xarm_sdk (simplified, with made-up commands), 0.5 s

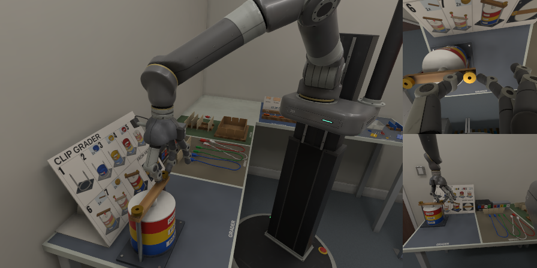R 658 -167 202, 0 0 -100, -93 -36 0, 30, tips 0 -28 176, 30 96 175, 0 26 178, -30 97 175. Base. Camera 1002 323 601, -65 -64 -42, -72 69 5
arm.set_servo_cartesian([658.1, -167.1, 202.1, 180.0, 0.1, -69.1])
arm.set_gripper_position(167)
arm.move_thumb(0.0, -27.7, 175.5)
arm.move_index(30.3, 96.5, 174.8)
arm.move_middle(0.0, 25.6, 177.6)
arm.move_ring(-30.3, 96.5, 174.6)
base.move(0.0, 0.0, 0.0)

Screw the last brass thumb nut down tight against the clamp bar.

arm.set_servo_cartesian([657.6, -167.0, 202.9, 179.8, 0.1, -3.8])
arm.set_gripper_position(184)
arm.move_thumb(0.0, -29.2, 175.5)
arm.move_index(30.3, 121.3, 160.0)
arm.move_middle(0.0, 27.3, 177.7)
arm.move_ring(-30.3, 121.9, 159.5)
